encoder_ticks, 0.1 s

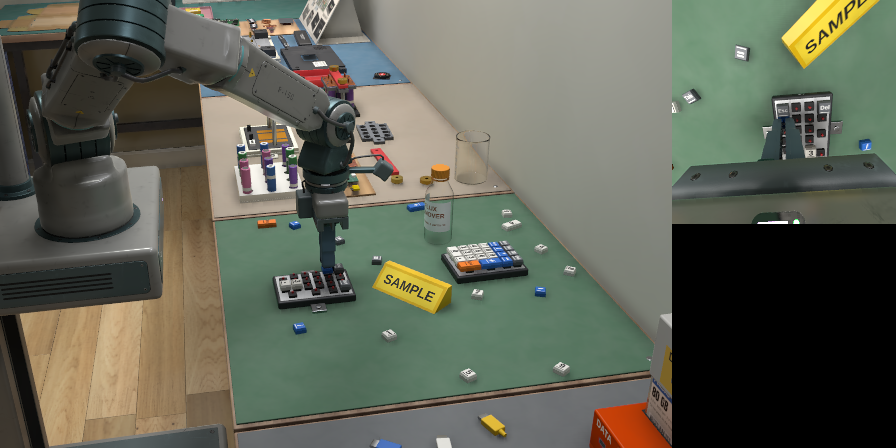R joints -105 -55 -109 127 -68 56 39, 428 -136 44, -1 0 -100, 0 -100 0, 4. Torso joints 478. Base. Camera 249 -1245 652, 15 88 -44, 98 -18 -2
851,1424,803,3492,1270,2685,2492,4,478,0,0,2048

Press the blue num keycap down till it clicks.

851,1424,802,3492,1270,2684,2492,7,478,0,0,2048
